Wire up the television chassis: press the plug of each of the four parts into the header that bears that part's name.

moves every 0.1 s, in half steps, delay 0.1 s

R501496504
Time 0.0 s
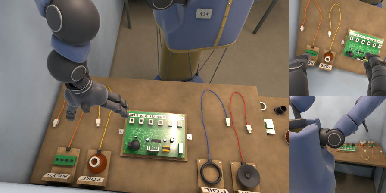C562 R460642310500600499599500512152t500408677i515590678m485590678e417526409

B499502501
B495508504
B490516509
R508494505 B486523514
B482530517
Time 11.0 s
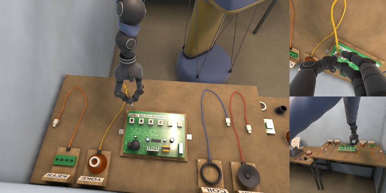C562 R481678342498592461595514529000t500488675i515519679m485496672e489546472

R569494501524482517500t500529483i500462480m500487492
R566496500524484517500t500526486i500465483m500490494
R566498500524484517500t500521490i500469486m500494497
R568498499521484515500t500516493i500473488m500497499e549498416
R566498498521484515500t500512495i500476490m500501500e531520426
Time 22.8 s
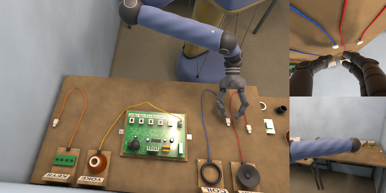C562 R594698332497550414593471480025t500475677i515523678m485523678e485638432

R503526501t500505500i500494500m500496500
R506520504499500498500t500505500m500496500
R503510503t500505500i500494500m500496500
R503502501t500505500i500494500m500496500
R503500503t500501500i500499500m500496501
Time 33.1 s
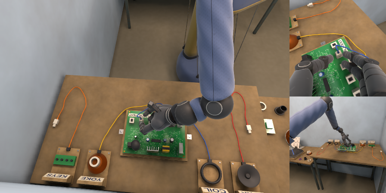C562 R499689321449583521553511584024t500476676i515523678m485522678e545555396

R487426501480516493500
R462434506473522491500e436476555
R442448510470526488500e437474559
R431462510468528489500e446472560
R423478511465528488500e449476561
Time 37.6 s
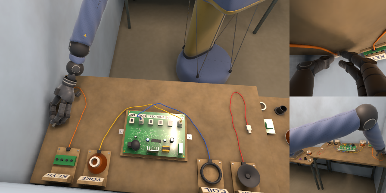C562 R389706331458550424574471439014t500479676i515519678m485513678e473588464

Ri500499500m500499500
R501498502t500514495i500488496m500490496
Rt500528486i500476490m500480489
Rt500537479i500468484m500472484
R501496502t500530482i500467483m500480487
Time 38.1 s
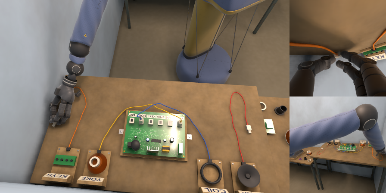C562 R389706331458550424574470439001t500486674i515518678m485502675e473588464

Rt500528484i500464482m500484490
Rt500526486i500466483m500486492
R501494502t500521490i500469486m500490495
Rt500516493i500473488m500494497
Rt500511496i500478491m500497499
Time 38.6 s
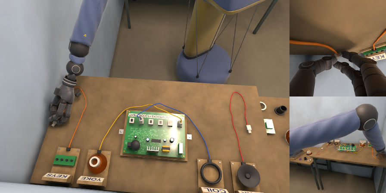C562 R389706331458550424574470439000t500488673i515519678m485497672e473588464

Rt500508497i500480492m500499500
Rt500509497
hold
R503496501
Rt500511496i500479492m500497499
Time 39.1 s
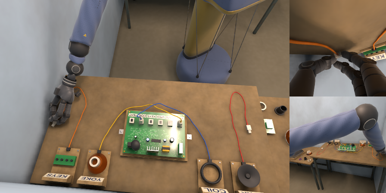C562 R389706331458550424574471439000t500486674i515518679m485498673e473587464

R504496500
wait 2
Rt500512495m500497498
hold
R503482501503496503500
R505456502510490505500
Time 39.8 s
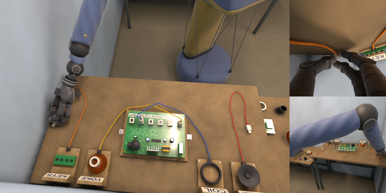C562 R389706330458550424574471439000t500486675i515518679m485497674e473587464

R519434505518484508500
R543430511527478513500t500514494i500477490m500496497
R568436514532474516500
R586444516534472517500t500518492i500474488m500493496e536420488
R593452518536470516500t500521490i500471486m500490495e543420479
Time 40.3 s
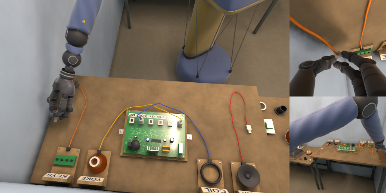C562 R398691332464560429585489448000t500486675i515518679m485497673e477571467

R595454517536470516500t500525487i500468484m500487493e549422472
R594456515536470516500t500528485i500465482m500485491
R596456514536470516500t500531482i500462480m500483489
R598458513538470515500
R599464511538468515500
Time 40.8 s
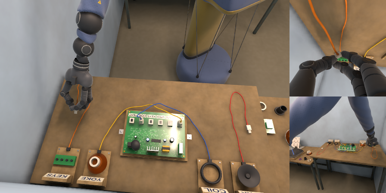C562 R424680336471577443595518475000t500487674i515518679m485495672e492546463

R598472505538470515500t500530483m500484490e578448431
R601478499539470517500e587452421
R603484494537470518500e589462416
R606488491536470516500e594472412
R605490489536470516500e594482412
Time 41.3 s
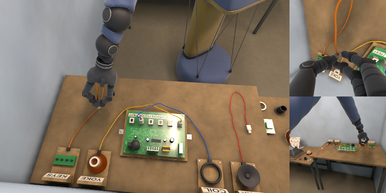C562 R451674336470588464593536511000t500487674i515518679m485495672e516528447

R603492490537470518500e569496430
R605492489537470518500e541510445
R603492490536472516500i500461479e529520448
R600496487536472516500e526530440
R594504483536472516500e523542433
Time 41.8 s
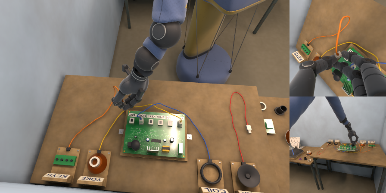C562 R480673333463592486578539549000t500487674i515518679m485495672e534524431

R588516478534474515500e523554422
R576528475531476514500e527564416
R564540473528478513500e529572414
R554550474524480512500t500527485i500462480m500485491e523580416
R538554481519484510500t500522489i500466483m500489494e507580431
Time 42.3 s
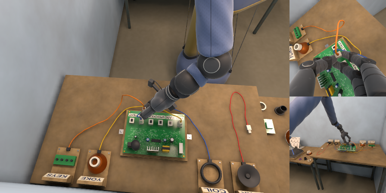C562 R501679326452588503557529576000t500487674i515518679m485495672e542536413

R517550489t500517492i500470485m500493496e494568451
R503534497503498501500t500512495i500474488m500497498e493546471
R501512502t500510497i500476489m500499499
Rm500498499
hold
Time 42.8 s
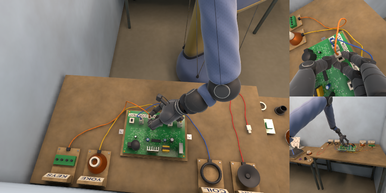C562 R506691323447585507550524583000t500486675i515518679m485496673e542548403

hold
hold
R504500500496496501500t500513495i500477490
R509502501493494503500
R510504503494494502500
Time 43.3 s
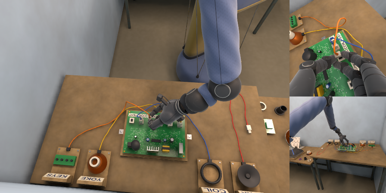C562 R507691322447585505549526583000t500485676i515518678m485496673e542548403

R505506502496496501500
R503508501
R501508502
R501510502
R501510504
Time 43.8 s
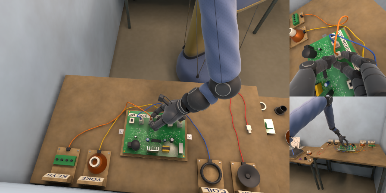C562 R508693322446584501547529584000t500485676i515518678m485496673e541548403

R501510502t500518491i500480493m500495498
R496514501t500522488i500477491m500493496
R494516502t500526486i500474490m500490494
R494516502t500528484i500471487m500487492
R494516500t500531482i500468486m500485491
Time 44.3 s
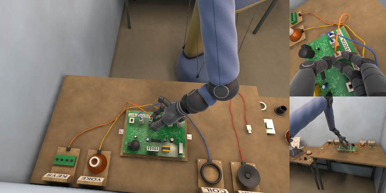C562 R508696322446584502547528584000t500487675i515518678m485496673e541550402

R494520500t500534479i500465483m500483489
Ri500465484
hold
hold
hold
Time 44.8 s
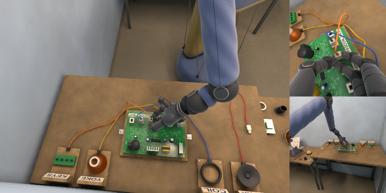C562 R508697322445584502547528584000t500487674i515518678m485494672e541552401

R496504501
R501494502
R501492502
R503490501
hold
hold
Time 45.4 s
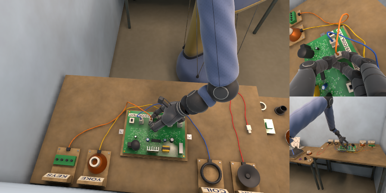C562 R508697322446584502547528584000t500488674i515519678m485494672e541551402

R501494504500500500500
hold
hold
hold
R501496504500500500500
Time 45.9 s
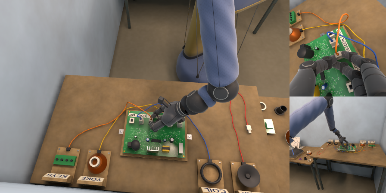C562 R508697322446584503547527584000t500487674i515518678m485494672e541551402

hold
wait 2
R501494504t500532480m500485490
R501492504496498501500t500522488i500475489m500496496
R503490501t500503498i500492496m500514503
Rt500490502i500502500m500526506
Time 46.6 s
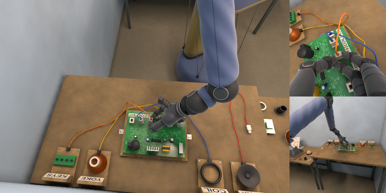C562 R508697322446584502547528584000t500487674i515519679m485495672e541550402

Rt500488502i500503499m500525506
Rt500488502
Rt500494501i500502499m500515503
Rt500499500m500515503
R502502506i500499500m500516504
